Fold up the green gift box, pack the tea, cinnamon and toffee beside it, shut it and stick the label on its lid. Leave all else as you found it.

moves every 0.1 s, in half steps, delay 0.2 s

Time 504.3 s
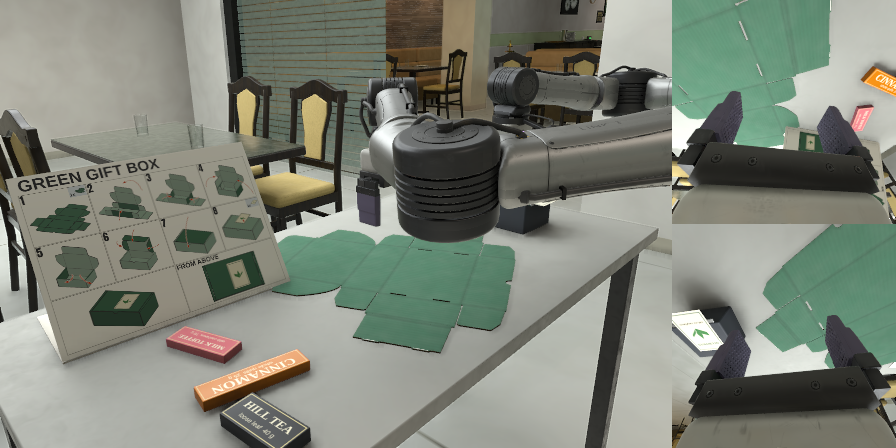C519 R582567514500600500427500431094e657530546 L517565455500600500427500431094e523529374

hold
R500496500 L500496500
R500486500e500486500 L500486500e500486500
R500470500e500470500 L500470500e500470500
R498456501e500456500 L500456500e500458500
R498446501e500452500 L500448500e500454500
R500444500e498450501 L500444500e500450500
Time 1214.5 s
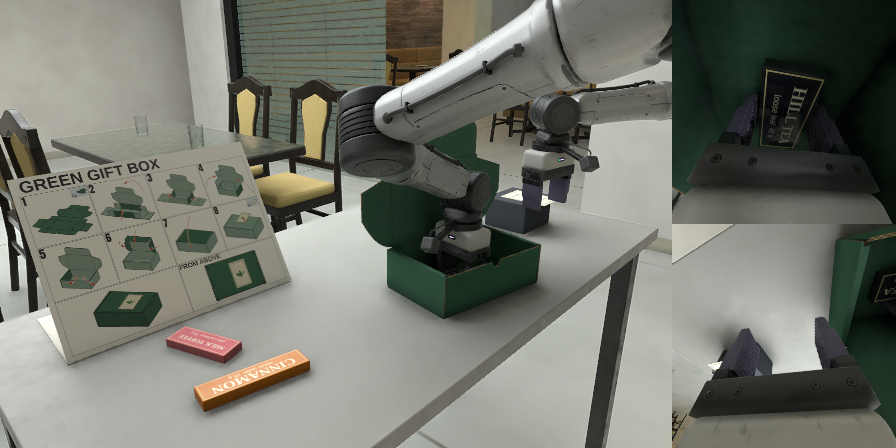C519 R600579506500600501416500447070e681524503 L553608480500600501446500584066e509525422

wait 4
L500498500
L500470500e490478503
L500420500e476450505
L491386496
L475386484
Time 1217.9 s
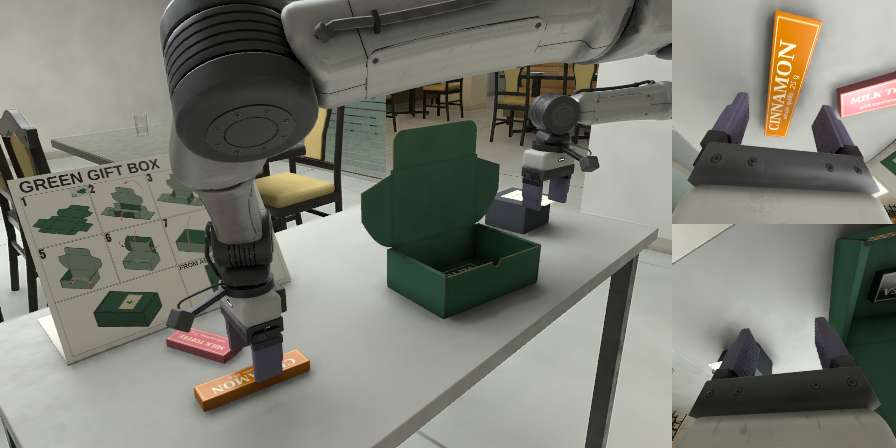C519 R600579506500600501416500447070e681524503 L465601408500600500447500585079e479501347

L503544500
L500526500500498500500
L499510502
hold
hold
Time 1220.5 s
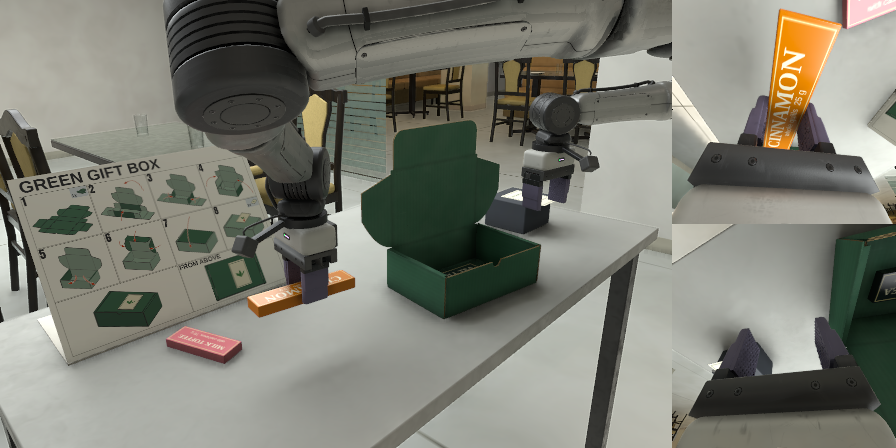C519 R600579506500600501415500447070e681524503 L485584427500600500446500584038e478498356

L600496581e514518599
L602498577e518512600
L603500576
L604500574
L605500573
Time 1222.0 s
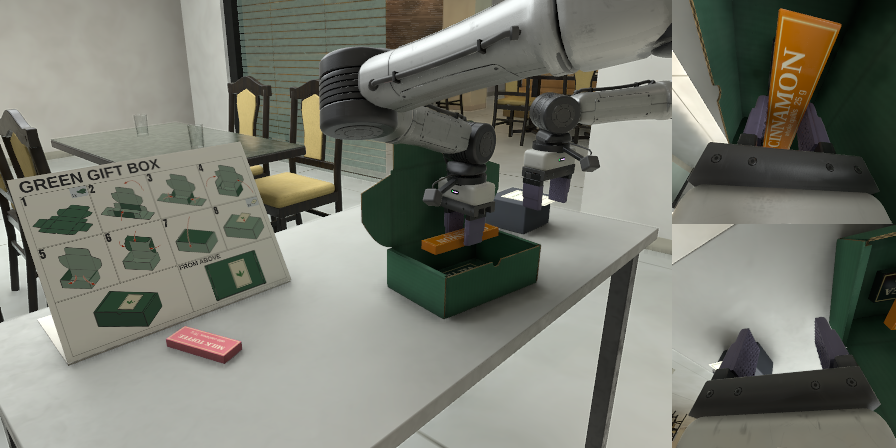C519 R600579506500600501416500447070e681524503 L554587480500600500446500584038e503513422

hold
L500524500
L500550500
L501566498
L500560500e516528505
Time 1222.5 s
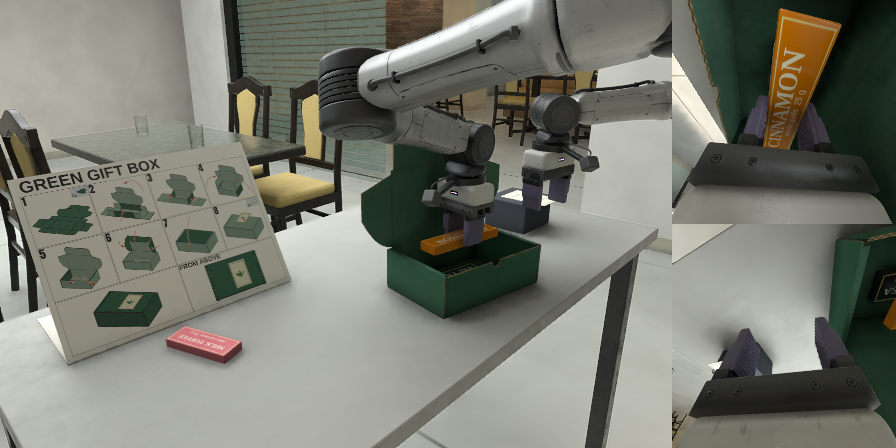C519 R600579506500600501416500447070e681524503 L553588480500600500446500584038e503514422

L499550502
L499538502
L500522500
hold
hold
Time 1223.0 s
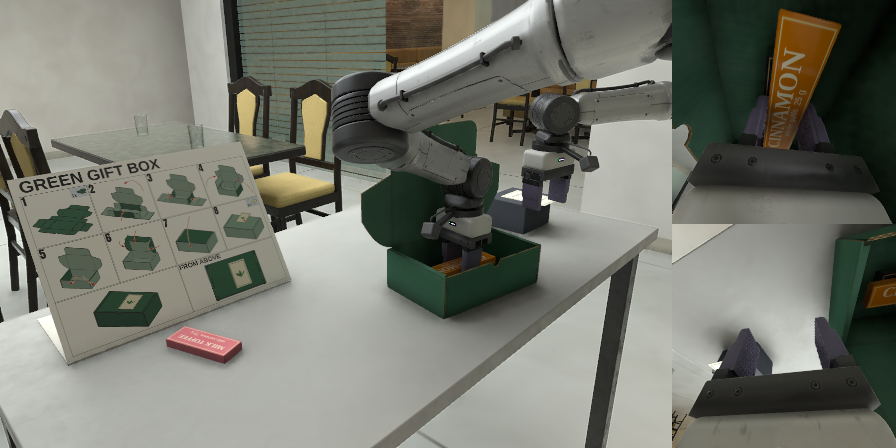C519 R600579506500600501416500447070e681524503 L553603480500600500446500584038e507521422

L500500500
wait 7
L500500500500500500540
L500500500500500500540
L500500500500500500540
L500500500500500500540
L500500500500500500540
L500500500500500500535
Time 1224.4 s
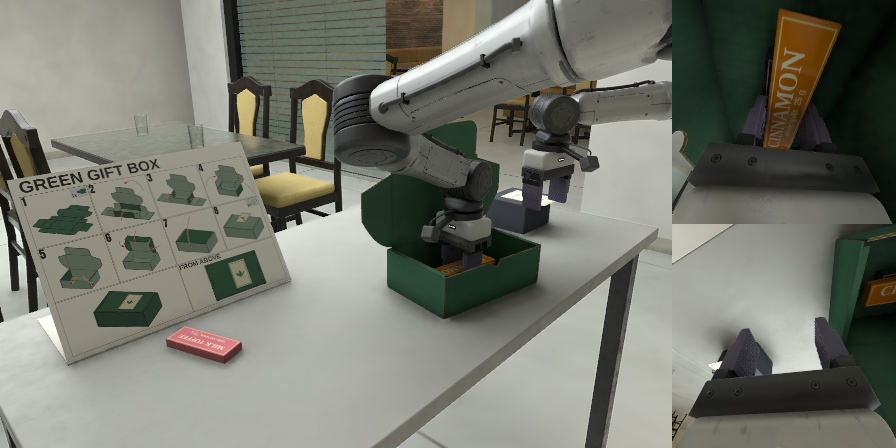C519 R600579506500600501416500447070e681524503 L553603480500600500446500584045e507522422

hold
hold
hold
hold
hold
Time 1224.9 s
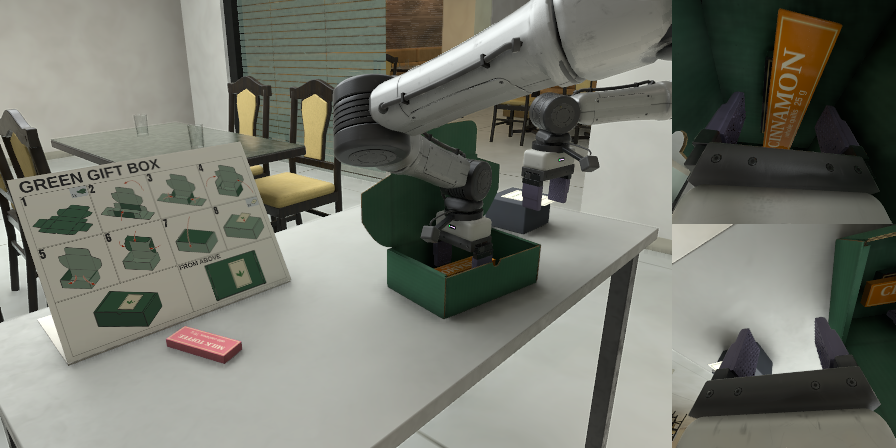C519 R600579506500600501416500447070e681524503 L553603480500600500446500584090e507522422

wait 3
L500488500
L500442500
L492398494
L460402473
L429434448e433450439
L406470426e428462415
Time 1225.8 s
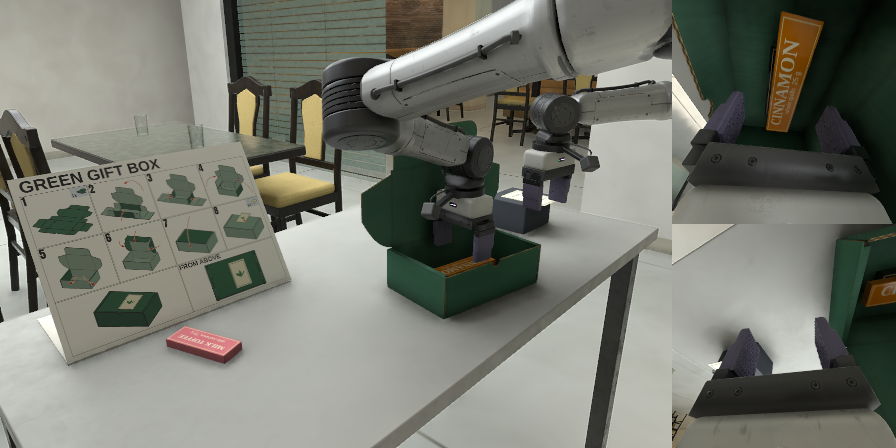C519 R600579506500600501416500447070e681524503 L552590480500600501446500584090e504516421

L394490417e432472400
L389500418e439480393
L390502419e447480389
L389502421500504500500e458480395
L385502427500510500500e466476398
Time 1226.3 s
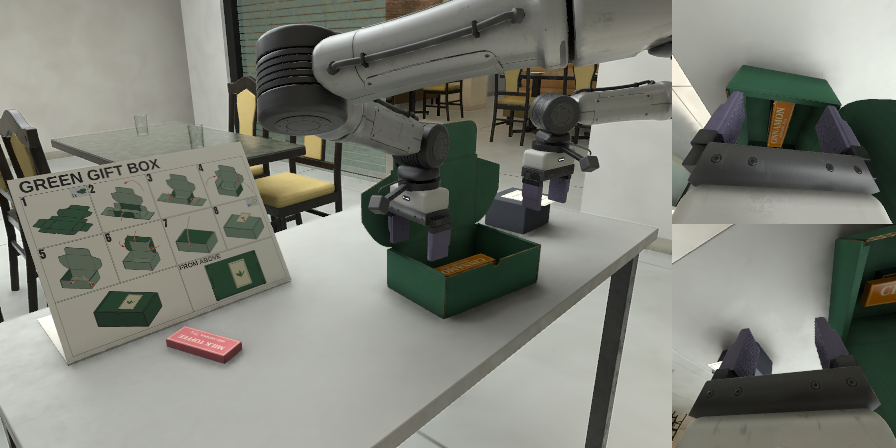C519 R600579506500600501416500447070e681524503 L530584463500600501446500584090e487507400

L378504440499522502500
L374506452499534502500
L371506462500544500500
L369506468500550500500
L367508469500552500500
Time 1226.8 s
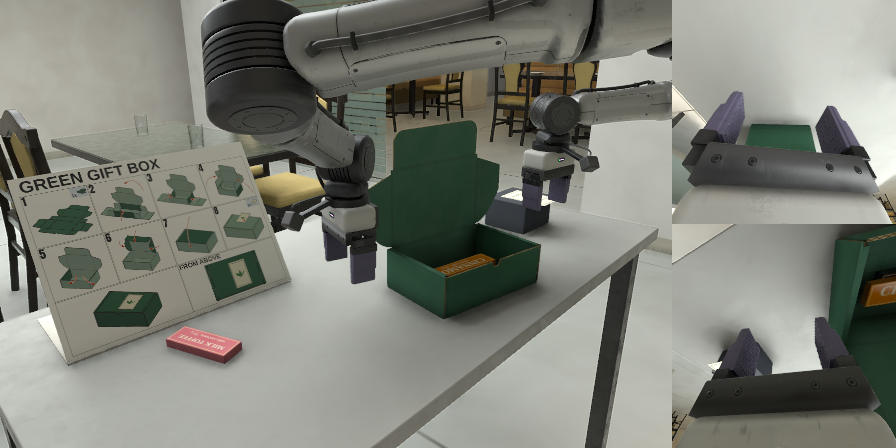C519 R600579506500600501416500447070e682524503 L496585445500600500463500593090e479502375

L367508469500554500500e497490480
L368510470500554500500
L370514471502554501500
L383538471500552500500
L397558474499552502500
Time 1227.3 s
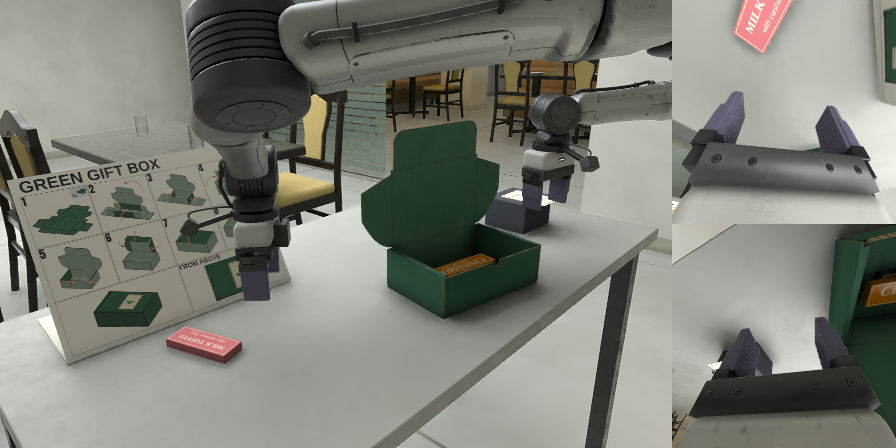C519 R600579506500600501416500447070e681524503 L461587437501600500508500600090e478500367

L425568480500544503500
L452560487502534501500
L478538493
L493516500499506502500
hold
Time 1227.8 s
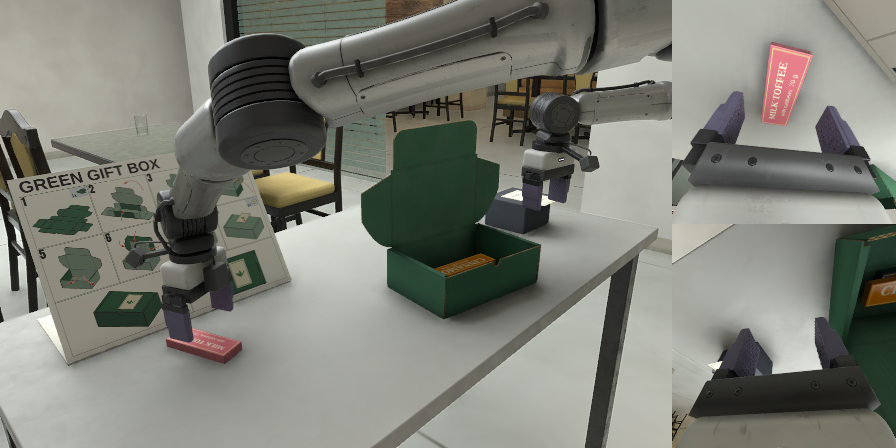C519 R600579506500600501415500447070e681524503 L441600431501600500544499590090e480510374

hold
L504524498500500500461
L506544495
L508544496
L503526500
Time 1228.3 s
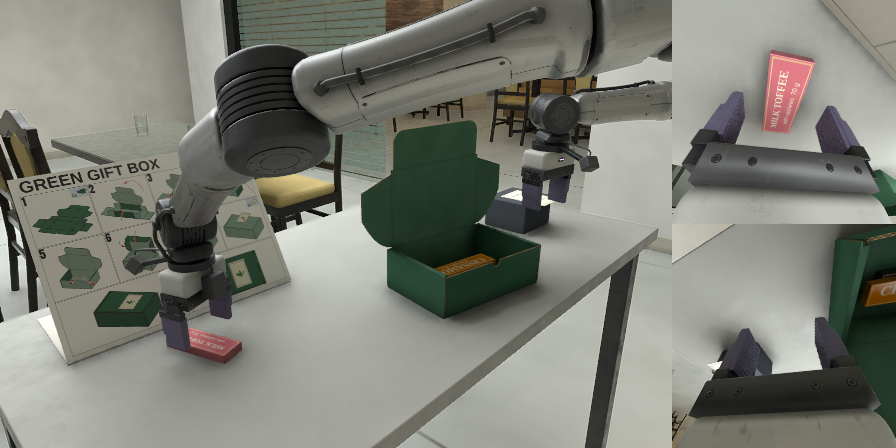C519 R600579506500600501416500447070e681524503 L440604431500600500545500589089e481512376

L499512502
hold
hold
hold
L498498499500500500497
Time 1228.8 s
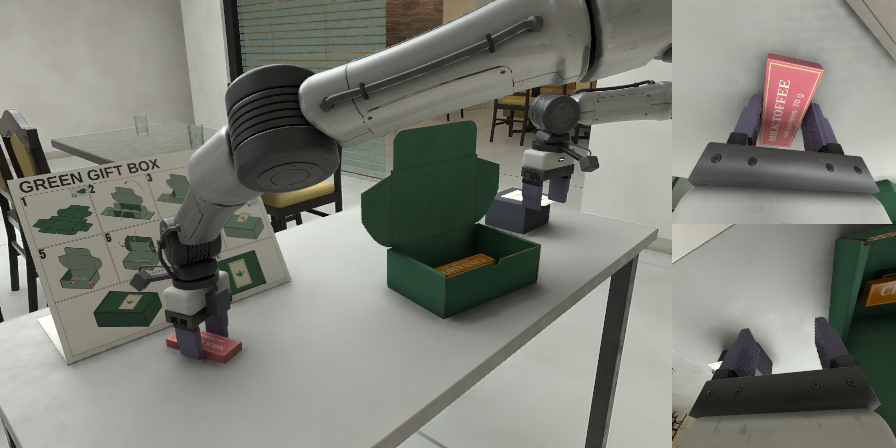C519 R600579506500600501416500447070e681524503 L441609430500600500545500589051e483517378

hold
L500500500500500500496
hold
L502500501500500500497
hold
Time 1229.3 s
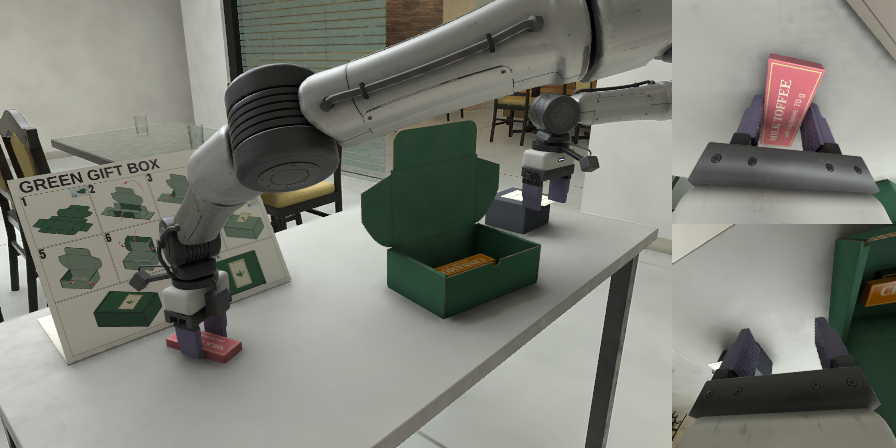C519 R600579506500600501416500447070e681524503 L441609430500600500545500589047e483517378

L500500500500500500497
L500500500
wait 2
L508452503500494500500e485456479
L522404507500484500500
L543386512502468501500
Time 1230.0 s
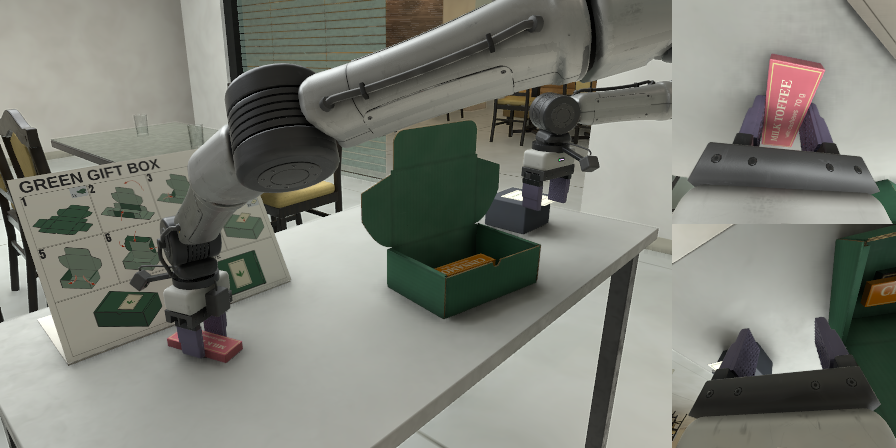C519 R600579506500600501416500447070e681524503 L441609430500600500545500589043e483517378

L571404518500454500500
L599434523501446498500
L617462527501444498500
L623482526500444500500e498486496
L624490527498446499500e499492514
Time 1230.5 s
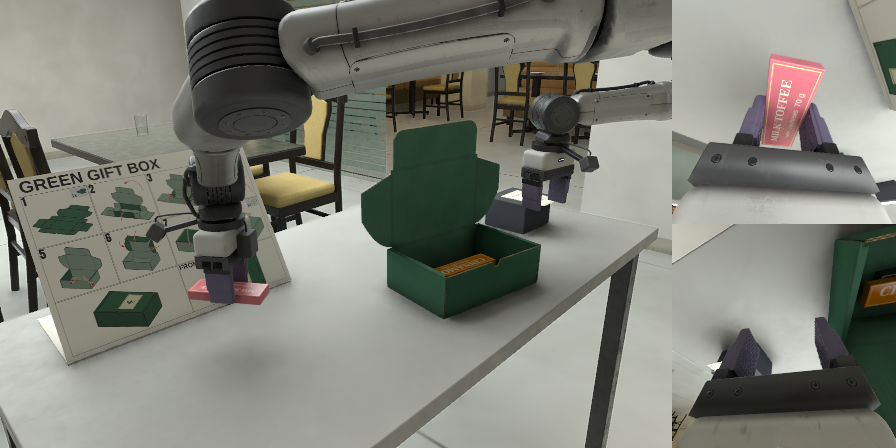C519 R600579506500600501416500447070e681524503 L455587434500600500516500599043e478501366

L624494527498448499500e501500526
L626496528500448500500e503508530
L625498530501450498500e504510538
L621498534501456498500
L616498545500468500500
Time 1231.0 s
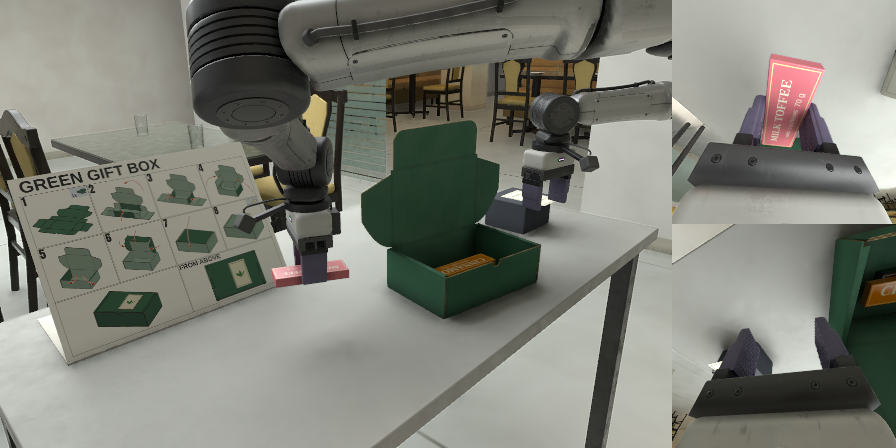C519 R600579506500600501416500447070e681524503 L487584441499600500469500595043e478500369

L613498556500480500500
L610498566e526520593
L607498571e533516601
L603500573e540516601
L603500573e548520600
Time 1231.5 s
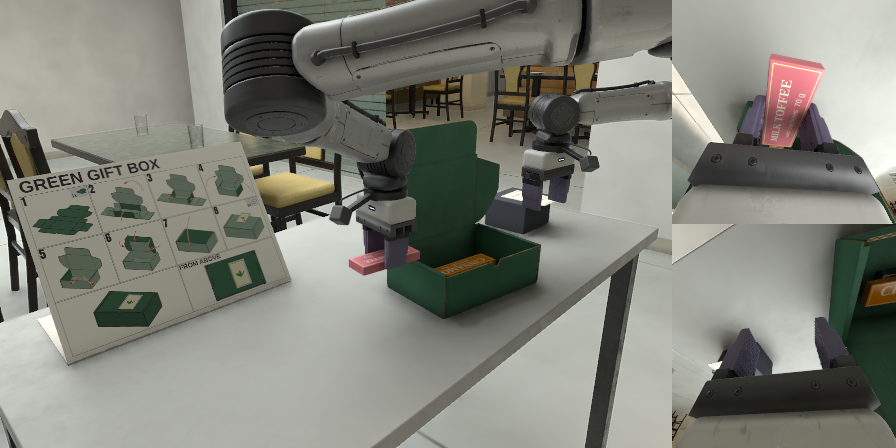C519 R600579506500600501416500447070e681524503 L517584453500600501446499584043e482505387

L603504573e555520597
L599508575e563522596
L585512570e563522583
L571514559e559520568
L541510535
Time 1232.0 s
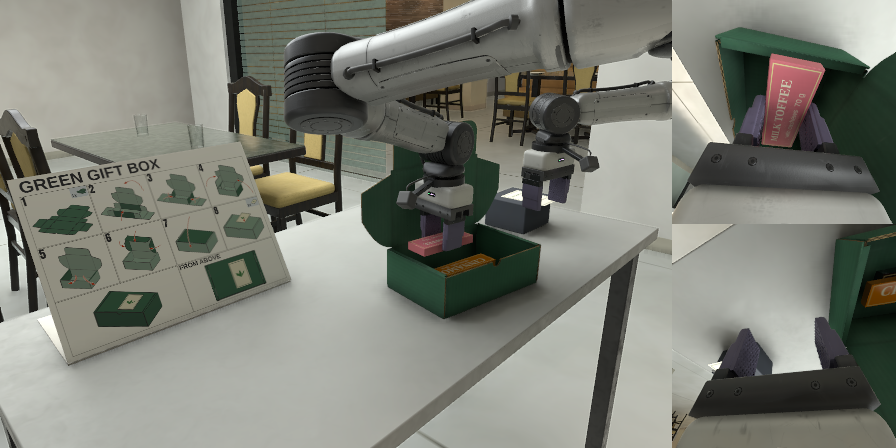C519 R600579506500600501416500447070e681524503 L544585472500600500446500584043e495510413

hold
L497500500
hold
L500504500
L500530500
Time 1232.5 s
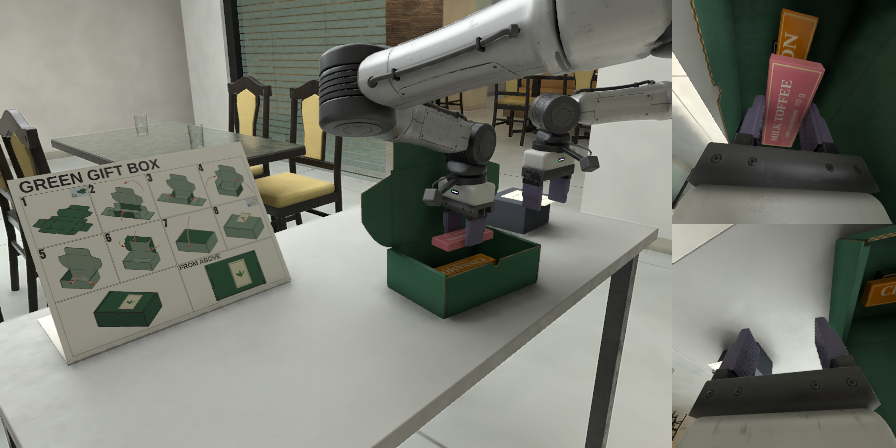C519 R600579506500600501416500446070e681524503 L553587480500600500446500584043e503512422

L498556499
L498562499
L500550500
L499528502
hold
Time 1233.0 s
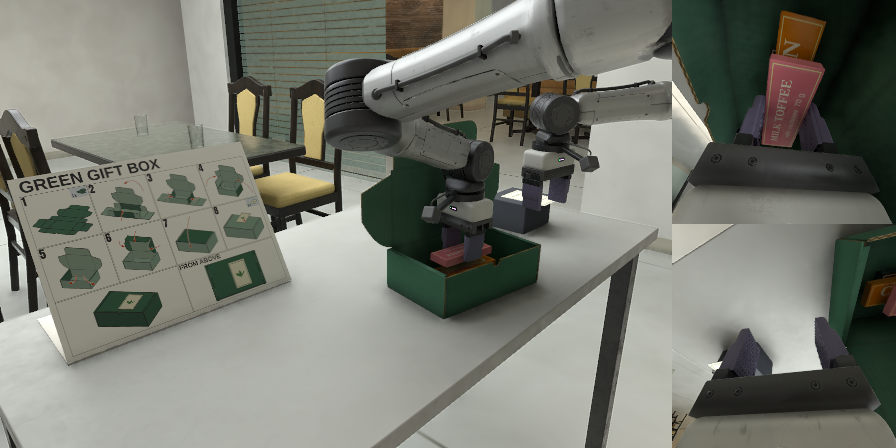C519 R600579506500600501416500447070e681524503 L553596480500600500446500584043e505518422

hold
L500500500
hold
hold
hold
hold
L500500500
hold
hold
L500500500500500500527
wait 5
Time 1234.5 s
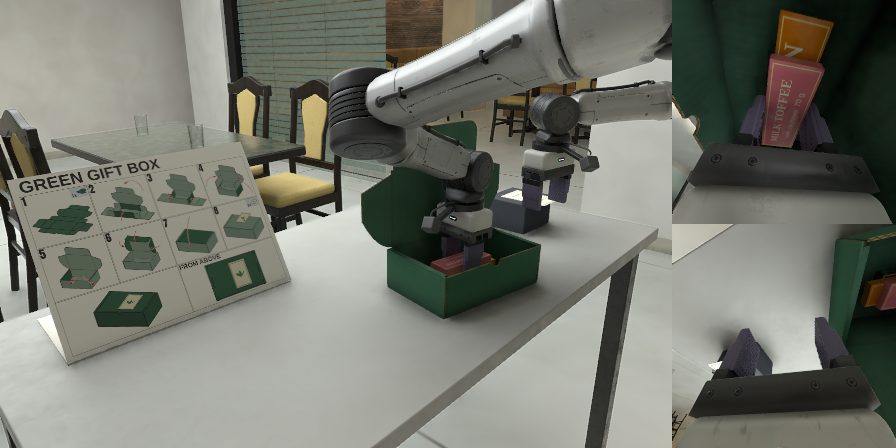C519 R600579506500600501416500447070e681524503 L553599480500600500446500584043e506520422

hold
hold
hold
R496472502
R491430508
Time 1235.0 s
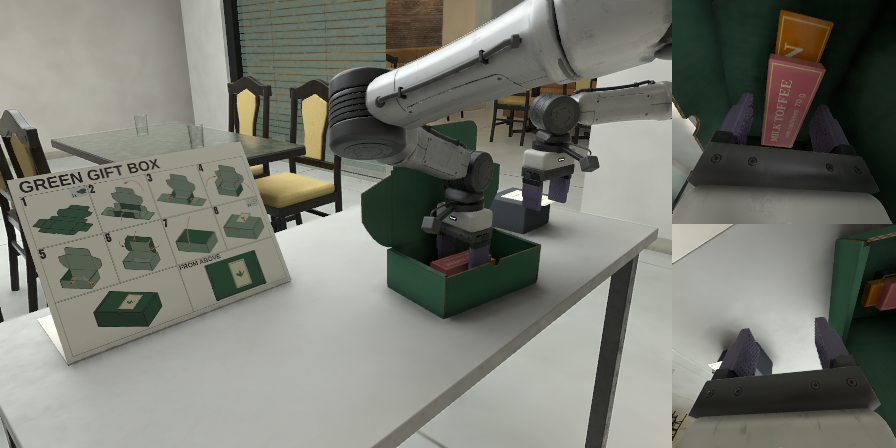C519 R600579506500600501416500447070e681524503 L553599480500600500446500584070e506520422

R485398514
R484394515
R477394515498498499500 L498474499
R469398519e465446517 L498432499
R459402525e457444515 L482420484504498495500
